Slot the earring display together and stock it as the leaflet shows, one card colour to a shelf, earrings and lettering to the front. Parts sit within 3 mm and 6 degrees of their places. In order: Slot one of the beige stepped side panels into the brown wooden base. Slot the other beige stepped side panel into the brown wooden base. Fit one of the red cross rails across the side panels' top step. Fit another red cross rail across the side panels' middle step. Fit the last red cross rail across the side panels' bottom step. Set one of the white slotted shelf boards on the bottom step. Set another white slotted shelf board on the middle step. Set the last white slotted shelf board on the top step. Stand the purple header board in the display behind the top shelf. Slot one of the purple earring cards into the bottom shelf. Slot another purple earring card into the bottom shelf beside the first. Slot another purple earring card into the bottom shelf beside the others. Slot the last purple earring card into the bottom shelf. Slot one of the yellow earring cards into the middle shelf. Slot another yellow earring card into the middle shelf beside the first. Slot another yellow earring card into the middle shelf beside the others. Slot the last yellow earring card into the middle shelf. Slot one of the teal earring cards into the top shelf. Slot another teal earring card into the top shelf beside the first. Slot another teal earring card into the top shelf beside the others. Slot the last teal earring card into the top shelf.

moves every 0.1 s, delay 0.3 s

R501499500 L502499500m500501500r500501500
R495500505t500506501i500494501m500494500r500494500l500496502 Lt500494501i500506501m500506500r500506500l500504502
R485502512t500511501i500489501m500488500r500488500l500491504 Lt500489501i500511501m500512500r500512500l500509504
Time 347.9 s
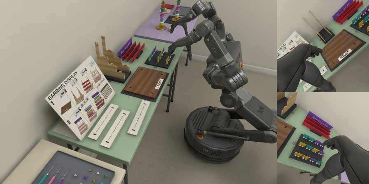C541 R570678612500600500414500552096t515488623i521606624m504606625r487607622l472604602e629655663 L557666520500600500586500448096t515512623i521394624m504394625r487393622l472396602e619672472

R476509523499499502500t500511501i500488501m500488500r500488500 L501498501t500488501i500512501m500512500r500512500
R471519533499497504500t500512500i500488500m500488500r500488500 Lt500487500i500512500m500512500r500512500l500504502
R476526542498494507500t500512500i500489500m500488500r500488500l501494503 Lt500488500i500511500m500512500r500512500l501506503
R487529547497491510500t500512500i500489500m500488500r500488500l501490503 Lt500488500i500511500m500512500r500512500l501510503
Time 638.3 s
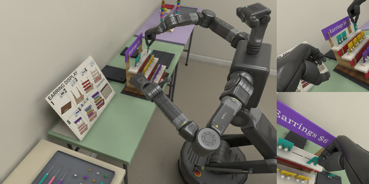C541 R512680576485599506414484549000t515540624i517552626m507545563r490543556l478541551e608648603 L500690485495582557553550432030t515475625i521430626m504431625r487430621l472428609e563682383

R499505499
hold
hold
hold
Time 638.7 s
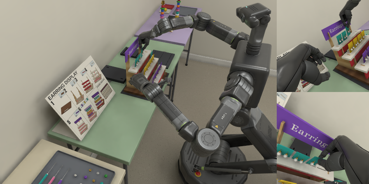C541 R504682567485599506414484549000t515540624i517552626m507545563r490543556l478541551e600648594 L500690485495582557553550432030t515475625i521430626m504431625r487430621l472428609e563682383

R502500500499504501500
R503501501499508501500
R503503501499508501500
R502504501500505500500
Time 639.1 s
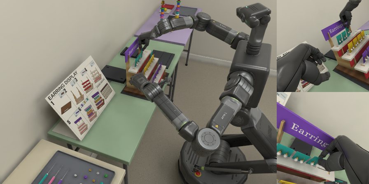C541 R504683567485599506415484549000t515540624i517552626m507545563r490543556l478541551e600648594 L500690485495582557553550432030t515475625i521430626m504431625r487430621l472428609e563682383

R501506501500502500500t505511496i501488496
R501507501
hold
hold
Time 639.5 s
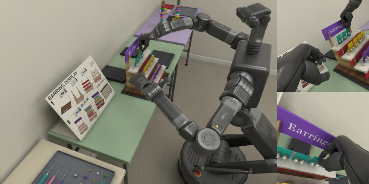C541 R504684567484599506419484557000t515540624i517552626m507545563r490543556l478541551e599649593 L500690485495582557553550432030t515475625i521430626m504431625r487430621l472428609e563682383

hold
hold
Rt503506498i501494498
Rt500501500i500501500
Rt500499500
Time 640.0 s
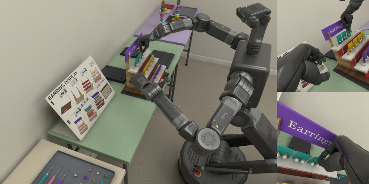C541 R504686567485599507420484557000t515540624i517551626m507545563r490543556l478541551e599649593 L500690485495582557553550432030t515475625i521430626m504431625r487430621l472428609e563682384

Rt501499500i500502501
Rt501499500i500503501
Rt501498499i499504500
Rt500492500i498513500m500499504r500498504l500500502
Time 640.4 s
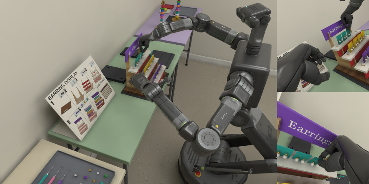C541 R504686567485599507419484557000t514538625i517551626m507545563r490543556l478541551e599649593 L500690485495582557553550432030t515475625i521430626m504431625r487430621l472428609e563682383

Rt500492500i498510499m500499506r500499503l500499503
Rt500495500m500500506r500498507l501498506
Ri500502499m500500503
Rm500500502r500500504l500500503
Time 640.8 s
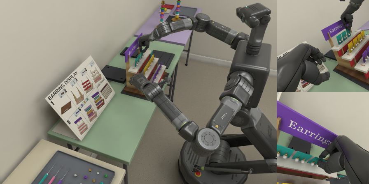C541 R504686567485599507419484557000t515535624i516556627m507544563r490543557l478541551e599649593 L500690485495582557553550432030t515475625i521430626m504431625r487430621l472428609e563682383

Rm500500502r500500502l500500502
R502492501r500500502l500500502
R502478502m499500502
R508475510m499500502
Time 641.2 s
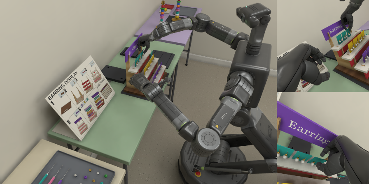C541 R504686567485599507419484557008t515530624i515563625m507544569r490541563l479540557e599649593 L500690485495582557553550432030t515475625i521430626m504431625r487430621l472428609e563682383

R519487522m500500502r500499501
R528505535500499500500m500500502
R531518540
R531526541500498500500
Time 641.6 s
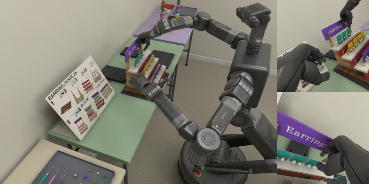C541 R505680568485599507420484557008t515530624i515563625m506544572r490541565l478540559e600647593 L500690485495582557553550432030t515475625i521430626m504431625r487430621l472428609e563682383

R530530539m500500501
R529530539501499500500
R528529540501499500500
R525529542500498500500
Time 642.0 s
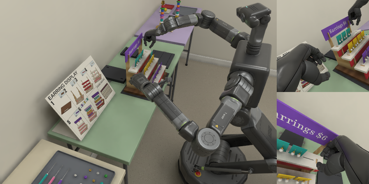C541 R514684581484599507419483556008t515530624i515563625m506544573r490540566l478540559e612650607 L500690485495582557553550432030t515475625i521430626m504431625r487430621l472428609e563682384

R521531543
R515532544500498500500
R509532546
R503532547501498501500
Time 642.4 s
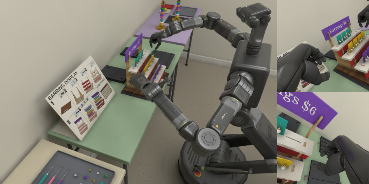C541 R526698599484598507418483554008t515530624i515563625m506544574r490540566l478540559e626657618 L500690485495582557553550432030t515475625i521430626m504431625r487430621l472428609e563682383

R498531546501498501500
R493531544501498501500
R489530541
R489529531500499500500
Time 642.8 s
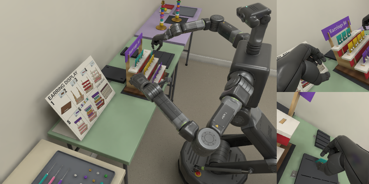C541 R530711617484598507416483552008t515530624i515563625m506544574r490540566l478540559e635664622 L500690485495582557553550432030t515475625i521430626m504431625r487430621l472428609e563682383

R494526517
R498520505501499501500
R500512501
R501506500
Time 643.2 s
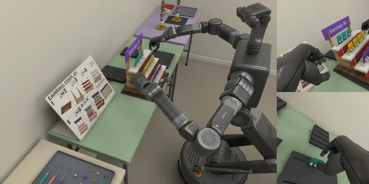C541 R526723633484598507415482550008t515530624i515563625m506544574r490540566l478540559e633670622 L500690485495582557553550432030t515475625i521430626m504431625r487430621l472428609e563682383

hold
hold
hold
Rt500502500i500498500
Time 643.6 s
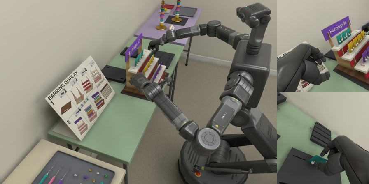C541 R525730634483598508415481549008t515530624i515563625m506544574r490540566l478540559e632673621 L500690485495582557553550432030t515475625i521430626m504431625r487430621l472428609e563682383

Rt500504500i500496500
Rt500504500i500495500
Rt500504500i500495500
Rt500504500i501495500
Rt500504500i501495500
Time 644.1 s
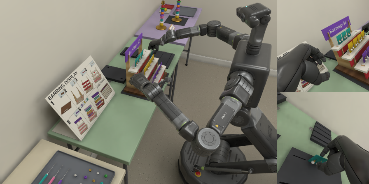C541 R525730634483598508415481549006t515532624i515562625m506544574r490540566l478540559e632673621 L500690485495582557553550432030t515475625i521430626m504431625r487430621l472428609e563682383

Rt500504500i501495500
Rt500504500i501495500
Rt500504500i500499500
Rt500504500
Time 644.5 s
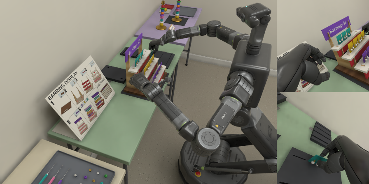C541 R525730634483598508415481549000t515537624i516556626m506544574r490540566l478540559e632673621 L500690485495582557553550432030t515475625i521430626m504431625r487430621l472428609e563682383

Rt500502499i500494498
Rt501506497i502489496m500500498r500501498l501500499
R501497500t501510496i503485495m500500497r500500497l501500497
R501485500m500500497r500500497
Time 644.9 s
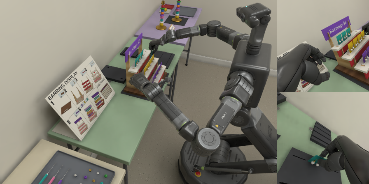C541 R525730634483598508415481549000t515540625i516555626m506544574r490540566l478540559e632673621 L500690485495582557553550432030t515475625i521430626m504431625r487430621l472428609e563682383

R501470498i501487495m500500497r500500497
R503455495500500500500m500500497r500500497l500500498
R507450489m500500497r500500497l500500498
R510450480
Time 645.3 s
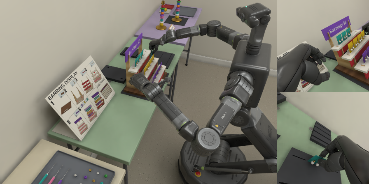C541 R525729634483598508415482549000t515540624i518552626m506544572r490540563l479540557e633672621 L500690485495582557553550432030t515475625i521430626m504431625r487430621l472428609e563682383

R511453472i502488496m500500497r500500497l500501498e508477502
R510456467e503478500
R507457464499500499500e497478497
R502460460t503511496m500500497r500501498l500501498
